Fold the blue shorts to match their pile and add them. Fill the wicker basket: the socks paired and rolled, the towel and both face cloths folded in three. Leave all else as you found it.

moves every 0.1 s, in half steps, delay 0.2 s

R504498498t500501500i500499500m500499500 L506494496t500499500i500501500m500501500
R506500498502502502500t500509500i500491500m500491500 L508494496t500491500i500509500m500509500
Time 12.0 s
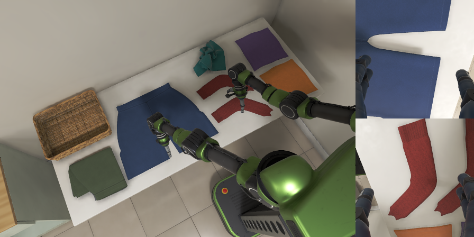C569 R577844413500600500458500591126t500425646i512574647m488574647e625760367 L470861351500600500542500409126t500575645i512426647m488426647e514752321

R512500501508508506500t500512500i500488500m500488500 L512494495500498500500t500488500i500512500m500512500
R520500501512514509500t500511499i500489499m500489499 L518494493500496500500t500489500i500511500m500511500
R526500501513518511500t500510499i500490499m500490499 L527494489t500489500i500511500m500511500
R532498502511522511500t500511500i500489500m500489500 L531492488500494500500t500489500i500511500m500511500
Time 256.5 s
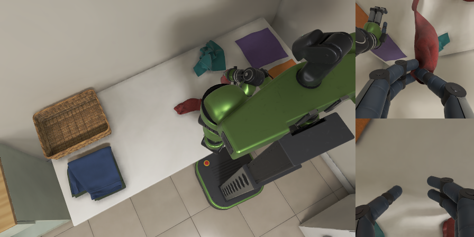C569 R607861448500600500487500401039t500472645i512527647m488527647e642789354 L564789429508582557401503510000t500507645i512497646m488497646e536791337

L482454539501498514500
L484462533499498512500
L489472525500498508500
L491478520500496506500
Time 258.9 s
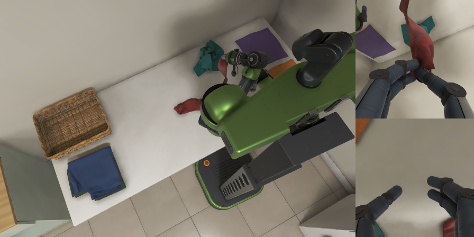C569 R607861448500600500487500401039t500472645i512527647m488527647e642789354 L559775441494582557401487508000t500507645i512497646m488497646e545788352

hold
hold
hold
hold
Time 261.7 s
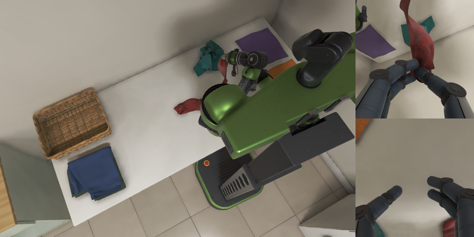C569 R607861448500600500487500401039t500472645i512527647m488527647e642789354 L559775441494582557401487508000t500507645i512497646m488497646e545788352

hold
hold
hold
L498500494502500498500
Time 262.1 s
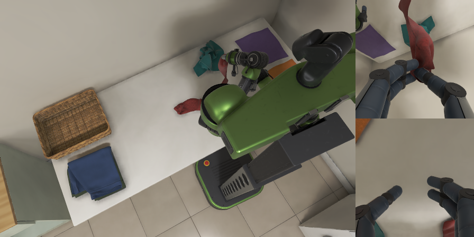C569 R607861448500600500487500401039t500472645i512527647m488527647e642789354 L559775441494582557401487508000t500507645i512497646m488497646e545788352

L498504492504500496500
L499508488504498494500
L499512486505496490500
L499516484507496486500
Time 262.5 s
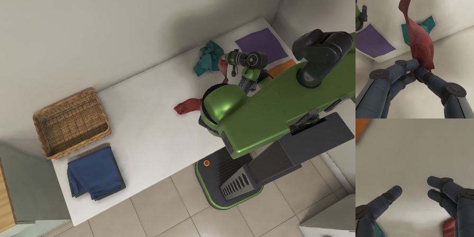C569 R607861448500600500487500401039t500472645i512527647m488527647e642789354 L559775441494582558401488508000t500507645i512497646m488497646e545788351

L499522482507494484500
L497526480507492482500
L497528478507492480500
L495530480507490478500
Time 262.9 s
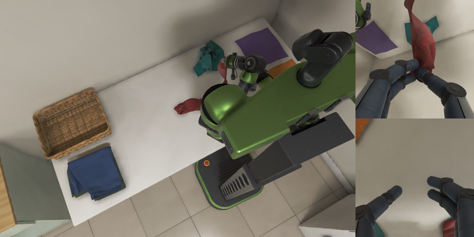C569 R607861448500600500487500401039t500472645i512527647m488527647e642789354 L559778439499580560400495505000t500507645i512497646m488497646e542789347

L495532480505490478500
L493532482505488478500
L493534484503486478500
L491534485501486480500
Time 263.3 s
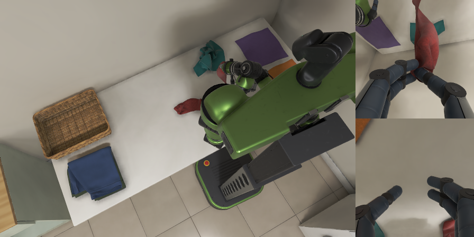C569 R607861448500600500487500401039t500472645i512527647m488527647e642789354 L558784436505577564400507499000t500507645i512497646m488497646e538791341

L491536485499486480500
L491538485497488480500
L491540485497486480500
L489538487497486480500
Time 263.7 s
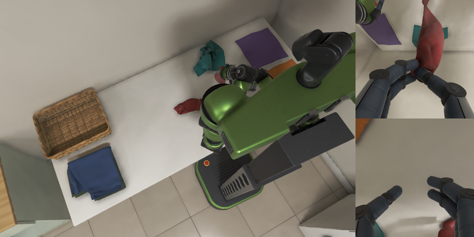C569 R607861448500600500487500401039t500472645i512527647m488527647e642789354 L557790434510575565402520491000t500507645i512497646m488497646e534791335

L487538487495486480500
L485536489493488486500
L480534491492490492500
L476534493490492497500
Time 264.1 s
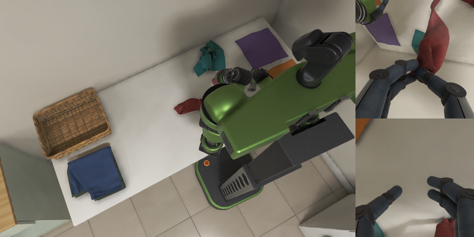C569 R607861448500600500487500401039t500472645i512527647m488527647e642789354 L555797432514575565407532483000t500507645i512497646m488498646e532791330

L472532494490492499500
L470532494490494501500
L466532496490494503500
L466530496490494503500
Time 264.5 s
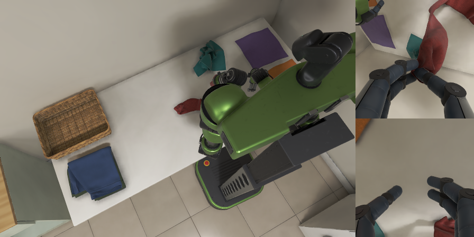C569 R607861448500600500487500401039t500472645i512527647m488527647e642789354 L551803431513578561409534475000t500507645i512497646m488498646e531791329

L466526498490494501500
L470520498490494501500
L472516500492494502500t500470480
L478514499494496502500
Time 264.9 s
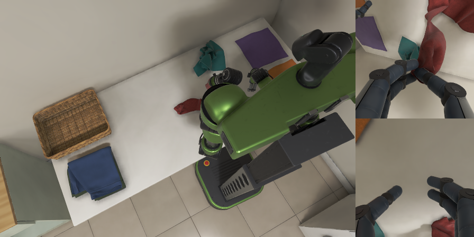C569 R607861448500600500487500401039t500472645i512527647m488527647e642789354 L545809430510582556410531470000t500507645i512497646m488498646e531791328

L482510499
L490506497498498500500
hold
hold
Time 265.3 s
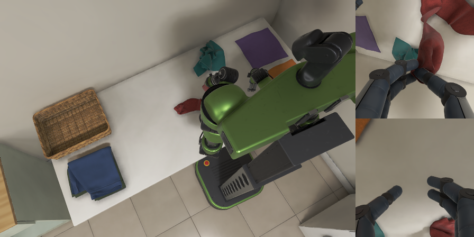C569 R607861448500600500487500401039t500472645i512527647m488527647e642789354 L540812430508584553410529467000t500507645i512497646m488498646e531791329

hold
hold
hold
hold
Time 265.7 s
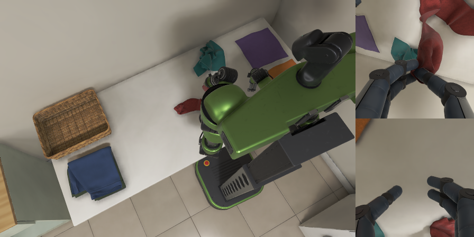C569 R607861448500600500487500401039t500472645i512527647m488527647e642789354 L540812430507585553411529466000t500507645i512497646m488498646e531791329

L496502498498500500500
L490506495496500502500
L482512493494500504500
L474516493492500504500
L468522490488502505500
L462526490486500505500
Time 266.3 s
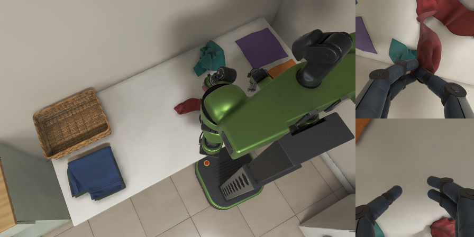C569 R607861448500600500487500401039t500472645i512527647m488527647e642789354 L538814430506586550410527465000t500507645i512497646m488498646e531791329

L457530490482500507500
L455532487482500507500
L455536487480500507500
L455536485480498507500
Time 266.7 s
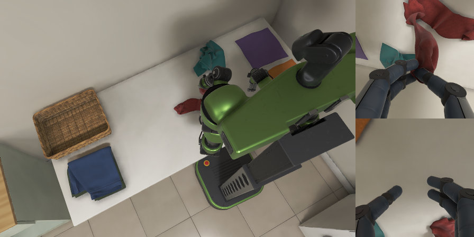C569 R607861448500600500487500401039t500472645i512527647m488527647e642789354 L531819428504591542409521463000t500507645i512497646m488498646e531791330

L455538485480498505500
L455538485480496503500
L457540486480496501500
L457540486480496501500
